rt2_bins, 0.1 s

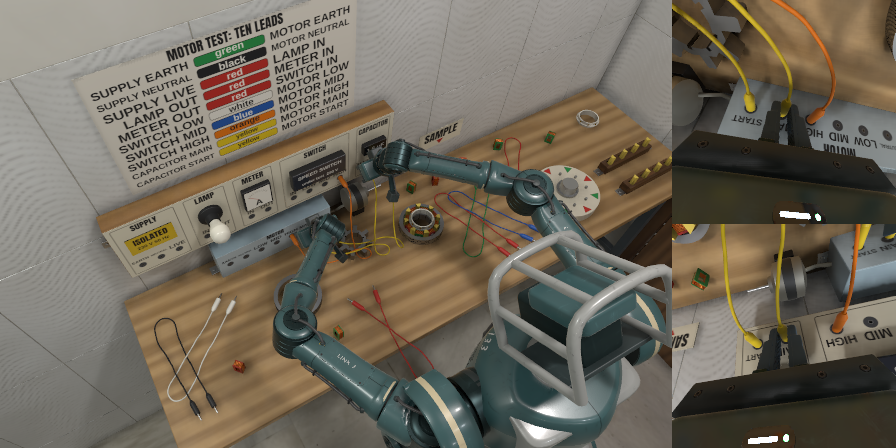R 689 -19 195, 56 1 -83, -2 100 0, 11. L 666 174 62, 56 1 -83, -3 100 0, 11. Base. Camera -82 477 1288, 50 -26 -83, -47 -88 -1

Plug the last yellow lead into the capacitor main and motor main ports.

0 130 128 128 128 128 128 254 130 128 128 128 128 128 255 128 128 128
